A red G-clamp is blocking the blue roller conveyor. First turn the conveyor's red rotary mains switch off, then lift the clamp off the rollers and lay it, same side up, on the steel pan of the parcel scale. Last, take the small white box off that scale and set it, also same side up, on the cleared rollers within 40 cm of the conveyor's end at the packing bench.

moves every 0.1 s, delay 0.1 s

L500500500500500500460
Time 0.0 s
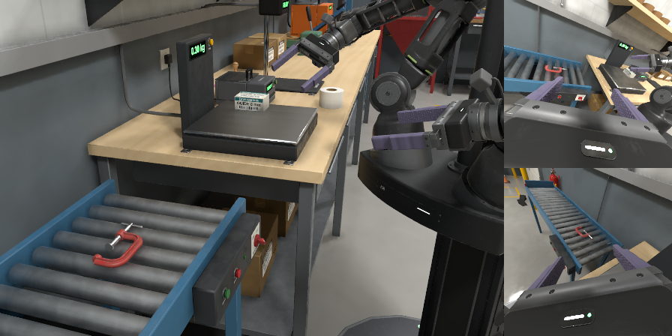C523 R526574575427550453433464565110e635513555 L565572459426529561559486579110e678511457

L496507501499503499460
L490517501496508497460
L484530502496512495500
L483541505496515495460
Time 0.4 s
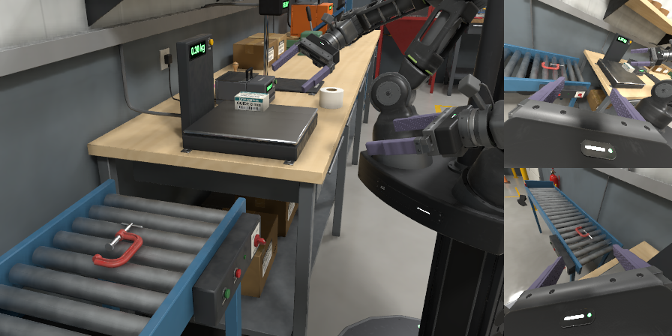C523 R526574575427550453433464565110e635513555 L561579460435534567567486573094e666508449

L484547507498514497468
R499500500 L487549509501511498500
L490549512504507498500
L491548514507504498500
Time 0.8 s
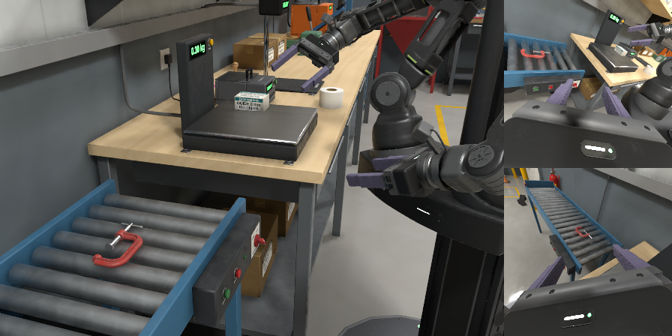C523 R525574575427550453433464565110e635513555 L555601464449536579579482559062e636510434

L492547517509501498500
L492547519510497498500
L492545522511495499500
L492544523511493498500
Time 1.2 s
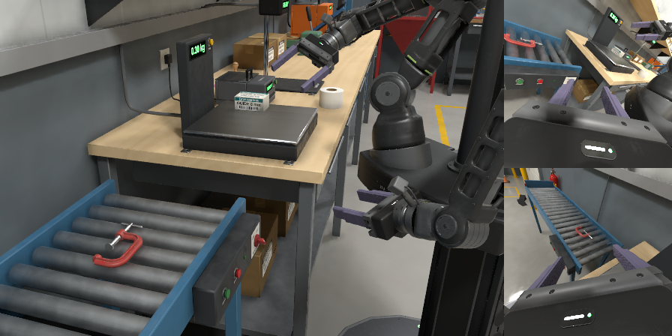C523 R525574575427550453433464565110e635513555 L551622473449524583578471556062e611526422

L490543524511491498500e469554471
L488541526512490498500e474561472
L487539528512488497500e482567475
L485537529512486497500e488571479
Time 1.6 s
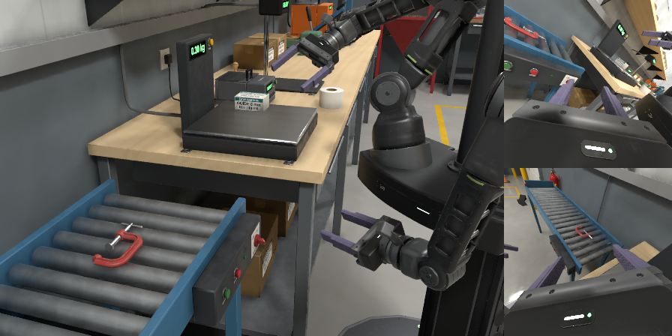C523 R525574575427550453433464565110e635513555 L546641484438510578568458560062e599553410

L482535530511485497500
Re500499500 L481534530510485497500e494575494
L480533530510485497500e501577499
L478531530509484497500e500573510
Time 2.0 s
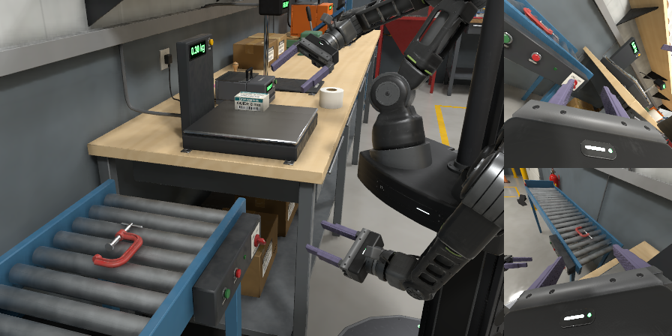C523 R525574575427550453433464565110e635513555 L537657498422500563552445565062e596587407

L476529531508484497500e505573517
L474528531508484496500e509570523
L474525528507484496500e505560531
L475521526506485496500
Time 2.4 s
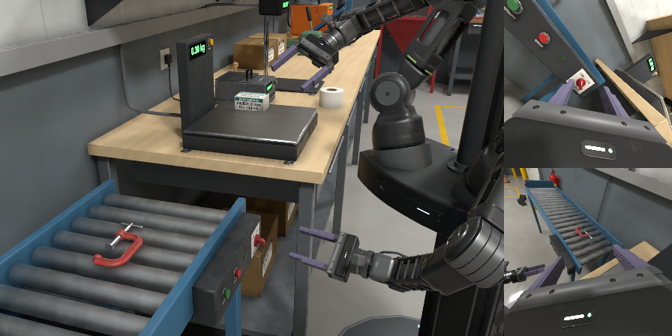C523 R525574575427550453433464565110e635513555 L526669512409498542533434568062e598617418

L477516521505488496500
L481511515503492497500
L488506509502495498500
L495502503
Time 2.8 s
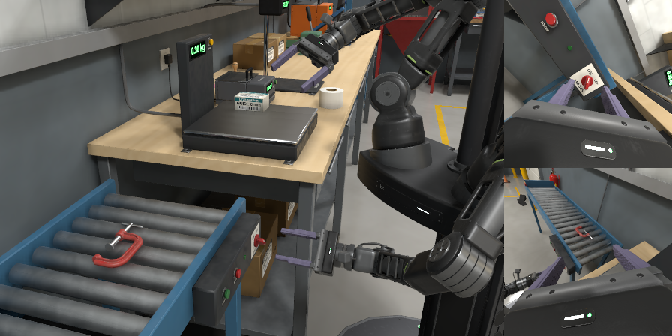C523 R525574575427550453433464565110e635513555 L518675519404499530521429568062e597629430

hold
hold
hold
hold
hold
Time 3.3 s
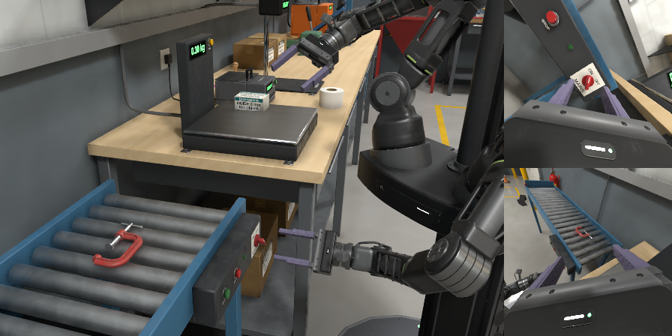C523 R525574575427550453433464565110e635513555 L518675519404500529521429568062e597629430

L500498500
hold
hold
L499500500500500500466
L491500503
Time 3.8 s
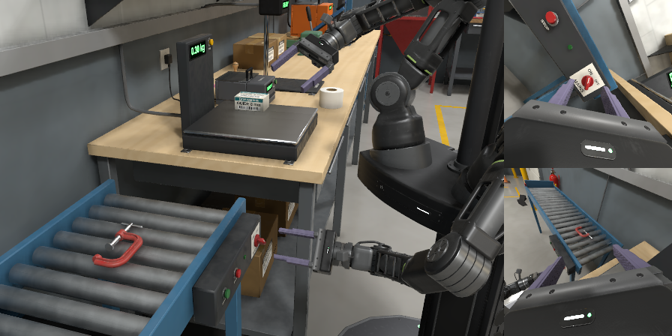C523 R525574575427550453433464565110e635513555 L518675519404500529521429568062e597629430

L483501507
L480501508e487497513
L481501507500500499500e483493513
L484500506e486493511
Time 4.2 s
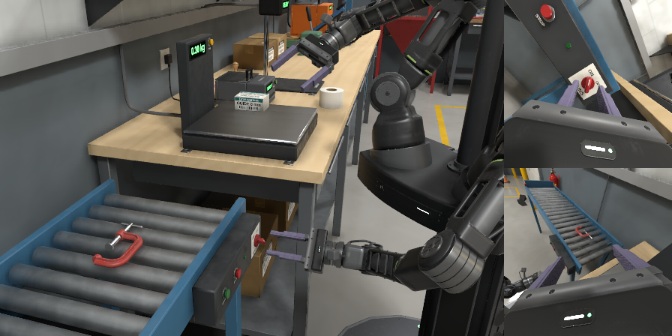C523 R525574575427550453433464565110e635513555 L510675522404500529521429568034e592628435

L488500504e490495509
L494499502e494497505
hold
hold
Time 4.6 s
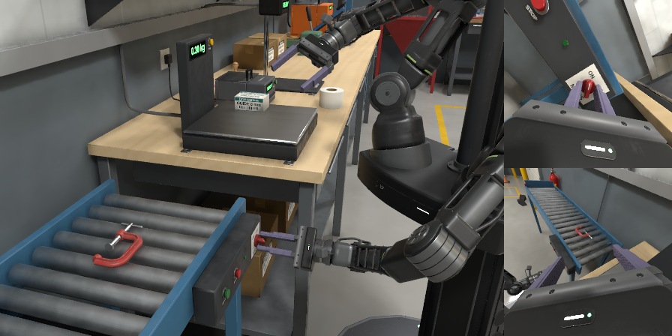C523 R525574575427550453433464565110e635513555 L506675524404500529520429568028e589626438

L501500500500500500472
hold
hold
hold
hold
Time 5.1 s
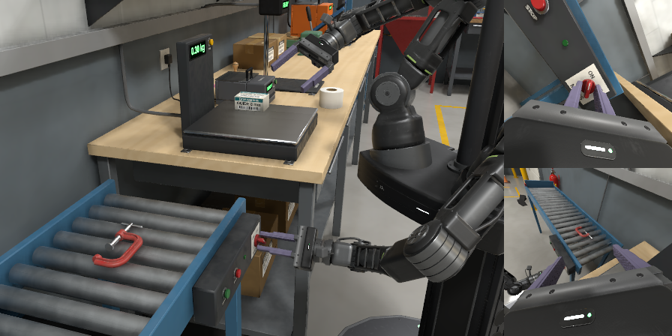C523 R525574575427550453433464565110e635513555 L506675524404500529520429568023e589626438

hold
hold
hold
L501499500498500500500
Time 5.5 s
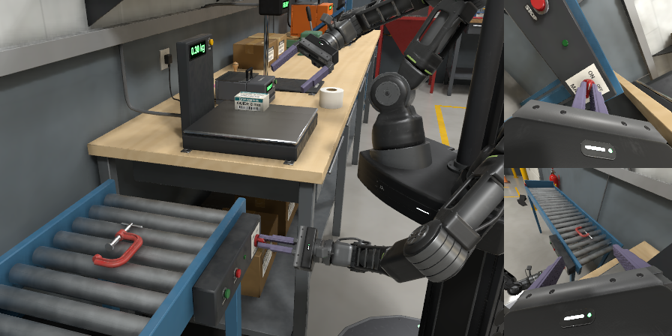C523 R525574575427550453433464565110e635513555 L506675524404500529521429568011e589626438

L501499499488500504500
L501499499476500507500
L501499499464500511500
L501500499454500514500
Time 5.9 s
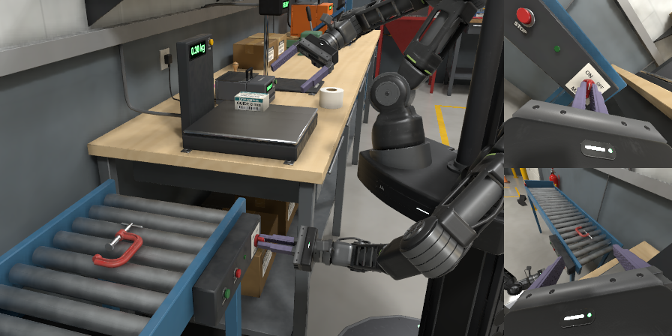C523 R525574575427550453433464565110e635513555 L506675524404500529526460588011e586623439

L501500499451500515500
L501500499451500515500e492492506
L501500499453500515500e501501500
L501500499455500514500e503504498
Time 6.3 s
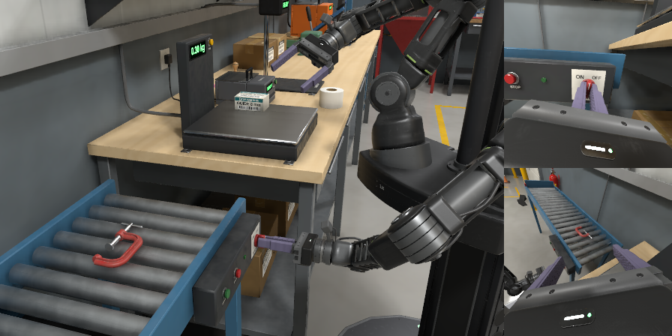C523 R525574575427550453433464565110e635512555 L506675524404500529527536589011e582620442

L501500499464500511500e503503498
L501499499474500508500
L501499498486500505500
hold
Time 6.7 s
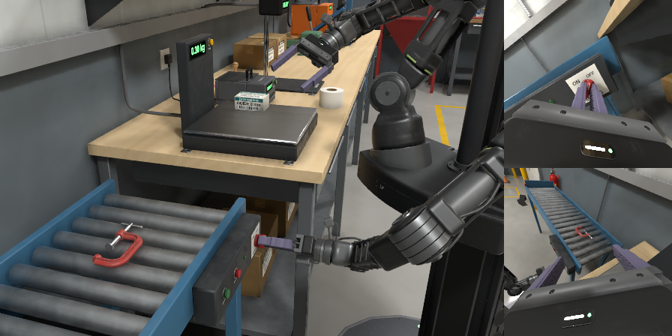C523 R525574576427550453433464565110e635512555 L506675524404500529520571567011e582620442

hold
L501499499500500500500
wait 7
L501499500500500500521
hold
hold
hold
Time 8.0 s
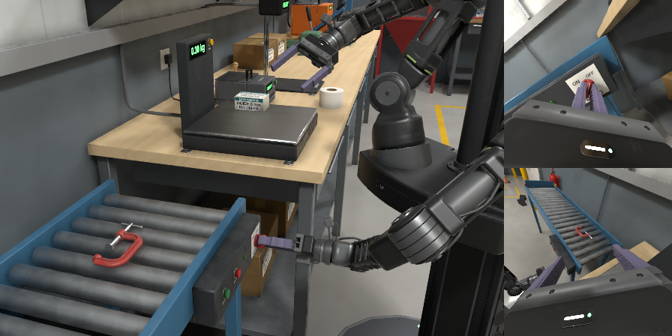C523 R525574575427550453433464565110e635512555 L506675524404500529520571567020e582620442

hold
hold
R501499499500500500460
R492504496498500497460 L508500497499500501500e507505493
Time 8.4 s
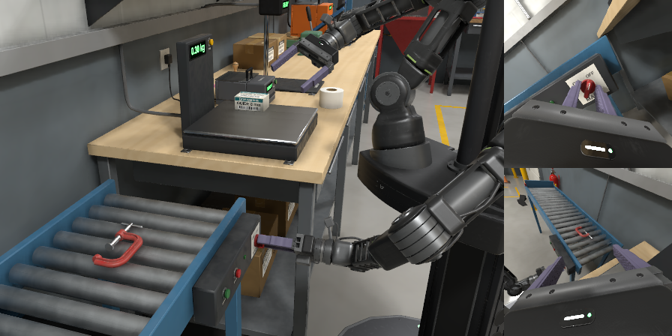C523 R525574575427550453433464565110e635512555 L506675524404500529520571567032e582620442

R479512491495500492460 L521500492e517512483
R468519485495501488500 L528499488500502498500e522509472
R462522480495503487500 L528497487501506496500e516495468
R461524475496506488460 L520497487501507495500e507484472
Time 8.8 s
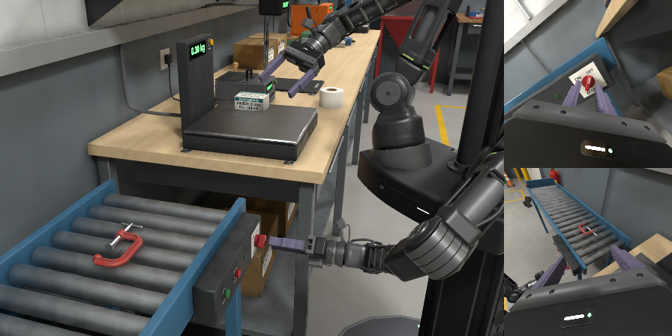C523 R512582569436558450430481568092e622507564 L517675520406503533525571566032e589621431

R461524473497508489460 L509499487500506494500
R462524472498510491467 L505498489500505496500
R463524471499511492500 L505495490502503500500
R465523469499511493500 L504495493
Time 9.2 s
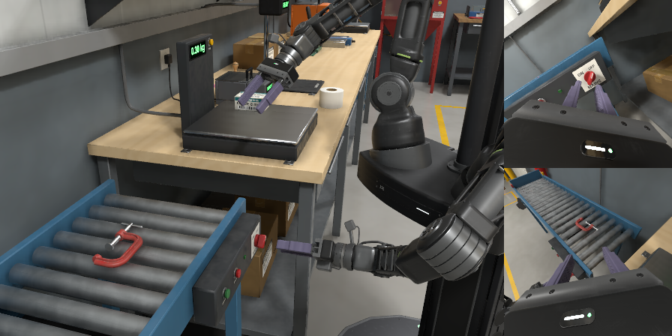C523 R495593557439566456437495578056e606504570 L520674515408508539534568565032e590615424

R465522468499512495500
R465522468500513496500
R466523468500514497500
R466522468499515498500
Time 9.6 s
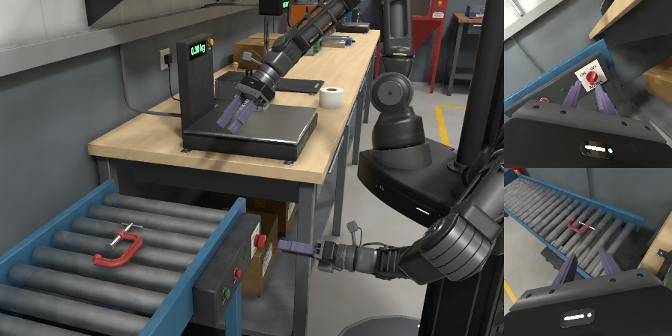C523 R478604542437570466453500588050e588505576 L520673514408507539533568565032e591614423

R467522467499515499500
R467522467500516501500
R467521467500516502500e442521497
R466521467500516503500
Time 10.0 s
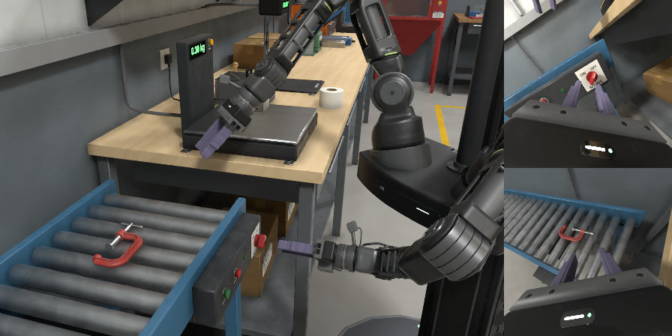C523 R463615528432570481474502597050e563512578 L520673514408507539533568565032e591614423

R467523468500516504500
R467525470500516505500
R467526471500516506500
R467529473501516507500
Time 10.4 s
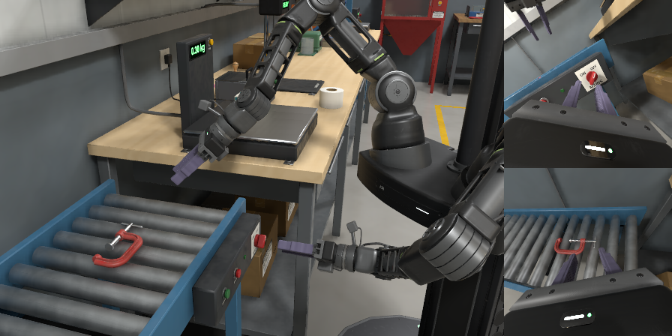C523 R448627514425566498498501600050e538528568 L520673514408507539533568565032e591614423

R467531476501516508500
R471531482502513508500
R476529488502510507500
R480525494501507505500
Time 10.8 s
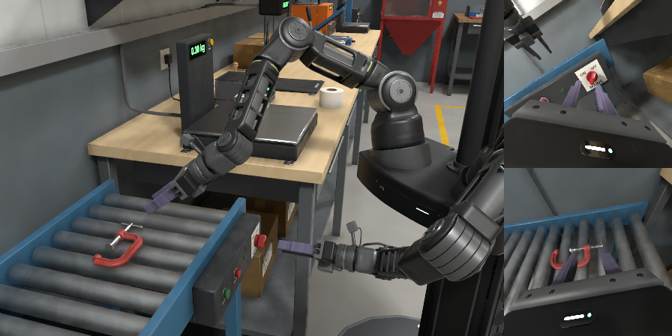C523 R435641506421559515518500598050e524548552 L520673514408507539533568565032e591614423

R486521498501503503500
R492512500500501502500
R497503501
R500499501500500501500
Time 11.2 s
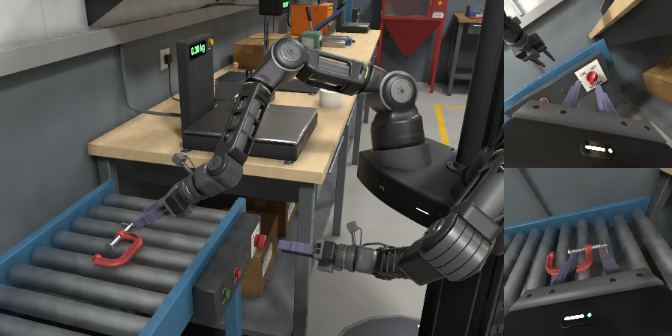C523 R430647505420557518521500598050e522556548 L520673514408507539533568565032e591614423

hold
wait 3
R501498501
hold
hold
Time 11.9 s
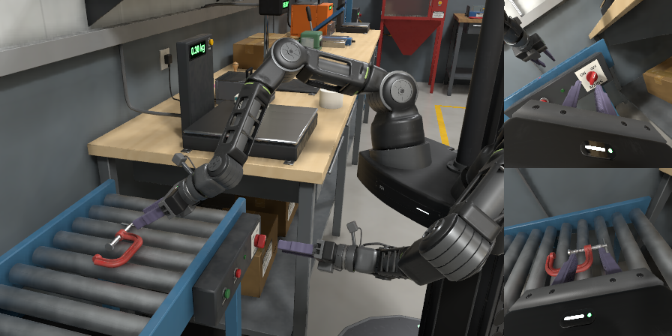C523 R430647505419556518521500598050e522555548 L520673514408507540533568565032e591614423

R500500500
R491509501500501500500
R481519503500502500500
R477523505
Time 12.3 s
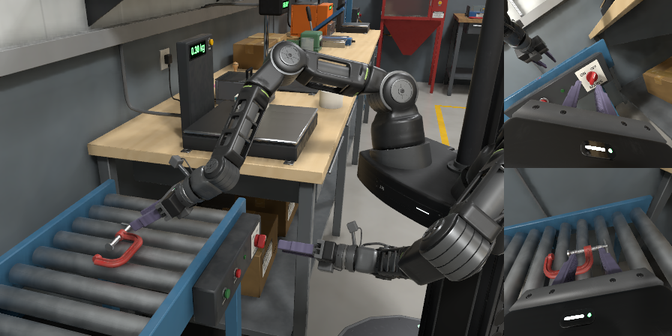C523 R426651506420557519523500597050e521561546 L520673514408507539533568565032e591614423

R478522505500501501500
R483517504
R488512503
R494505502
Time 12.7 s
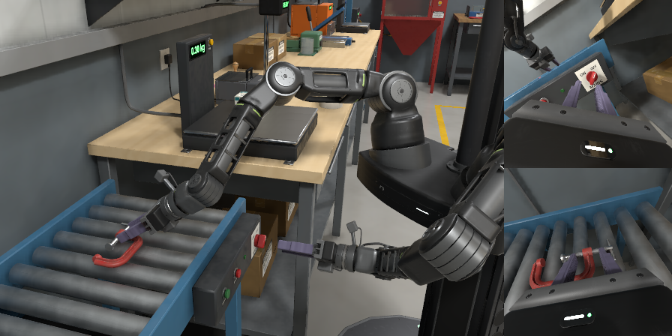C523 R417660508420556520524500597050e519571543 L520673514408507539533568565032e591614423

R499501501
hold
R501499500500500500460
R501499500500500500460
R501499500500500500460
hold
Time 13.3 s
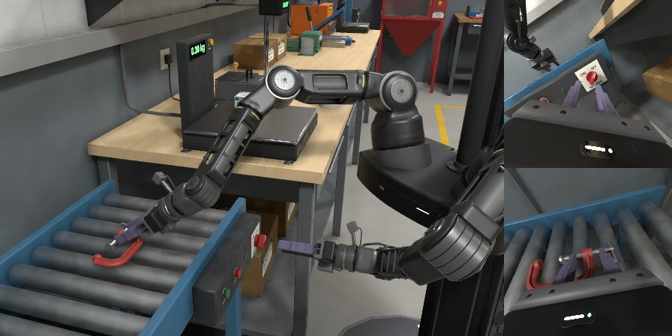C523 R417660508420556520524500597049e519572543 L520673514408507540533568565032e591614423

R501499501500500500460
R501499501500500500460
hold
hold
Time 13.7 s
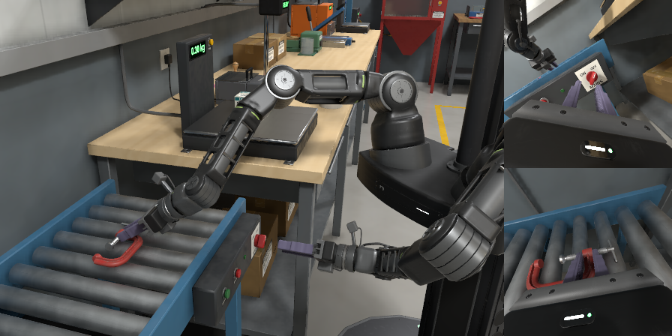C523 R417660508420556520524500597022e519572543 L520673514408507539533568565032e591614423

R501497500
R501487500
R501475500
R501466500
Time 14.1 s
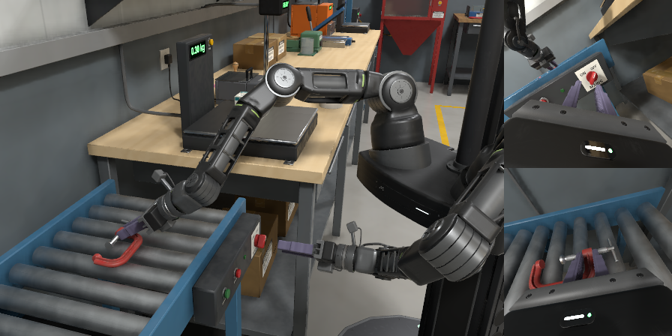C523 R417656508420556520524499597022e520568544 L520673514408507540533568565032e591614423

R501464499
R501476499
hold
hold
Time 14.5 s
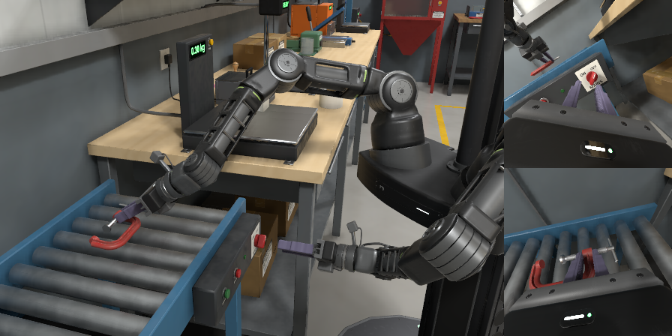C523 R417646508420556520524499597022e521562546 L520673514408507540533568565032e591614423

hold
R504484509499502501500
R509471520499504501500
R515468532499506501500 L502499500
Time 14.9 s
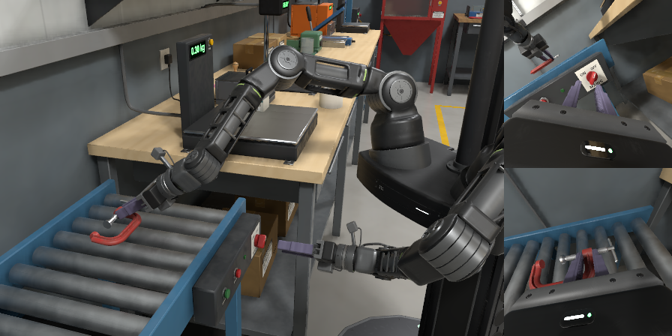C523 R418641512420556522526500596022e522556549 L520673514408507540533568565032e591614423

R519471540500508501500
R522474545500510500500
R525477546500511500500
R527479545500511501500
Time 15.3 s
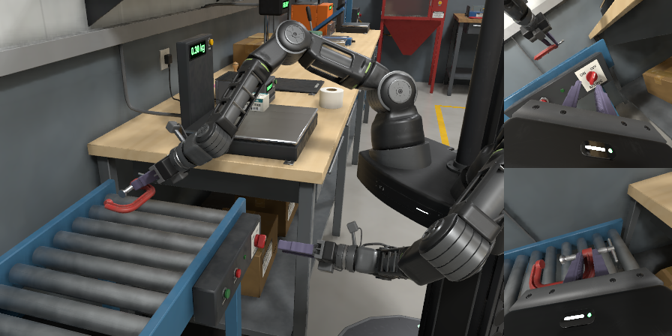C523 R428630531423555532539500592022e527543559 L520673514408507540533568565032e591614423

R529479545500512501500
R530480545500512500500
R531481544500512500500
R532482544500513500500
